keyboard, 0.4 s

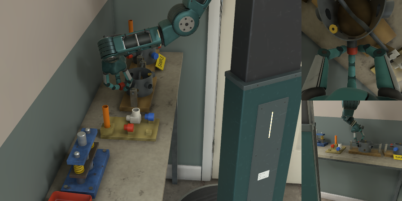R -146 738 1356, 8 97 23, 11 22 -97, 20, tips 0 -23 153, 22 13 153, -5 3 146. Base. Camera 812, -2 51 86, 100 3 0

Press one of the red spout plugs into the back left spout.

> d13 r53 s24 k4 q3 j6 z15 thumb 0 -6 0 index 4 2 0 middle -15 9 4
